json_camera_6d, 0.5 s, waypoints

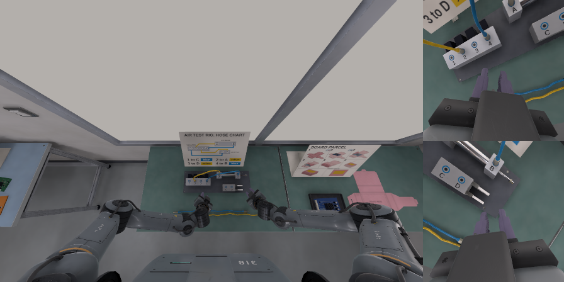R 242 322 885, -8 -6 99, 70 -71 2, 24. L -46 344 874, 0 -8 100, 79 61 5, 24. Base. Head 0 69. Camera 1046, 0 -36 -93
{"right": {"position": [0.242, 0.322, 0.885], "rotation": [-0.709, -0.698, -0.102, 0.701, -0.713, 0.017], "gripper": 0.024}, "left": {"position": [-0.046, 0.344, 0.874], "rotation": [0.611, -0.789, -0.068, 0.792, 0.609, 0.046], "gripper": 0.024}, "base": [0.000, 0.000, 0.000], "head": [0.000, 1.200]}

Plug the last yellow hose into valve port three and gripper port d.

{"right": {"position": [0.296, 0.383, 0.869], "rotation": [-0.900, -0.338, 0.276, 0.379, -0.918, 0.112], "gripper": 0.024}, "left": {"position": [-0.056, 0.402, 0.861], "rotation": [0.842, -0.439, 0.315, 0.483, 0.872, -0.076], "gripper": 0.024}, "base": [0.000, 0.000, 0.000], "head": [0.002, 1.200]}
